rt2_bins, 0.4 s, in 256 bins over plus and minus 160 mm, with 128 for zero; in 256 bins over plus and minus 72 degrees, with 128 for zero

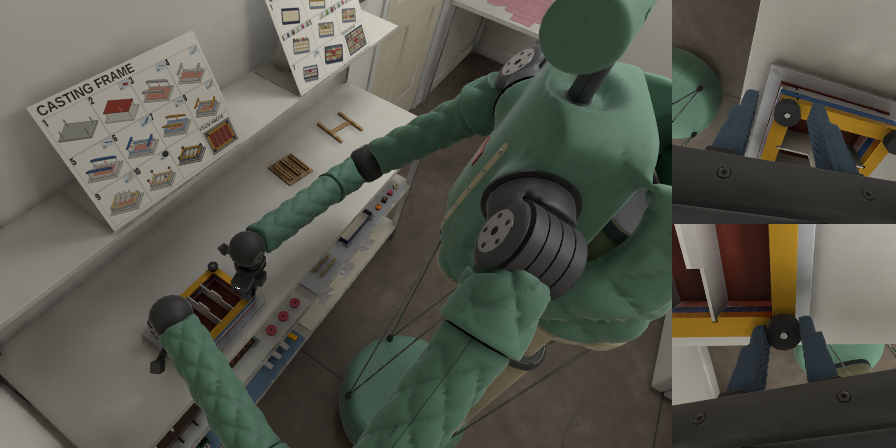R 602 157 896, -1 -1 -100, -7 -100 1, 27. L 664 393 932, -1 0 -100, 97 -22 -1, 45. Base. Camera 308 741 2027, 10 -62 -78, -95 -29 12

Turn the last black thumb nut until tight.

0 128 128 127 128 128 82 196 128 128 128 128 128 128 151 128 128 128
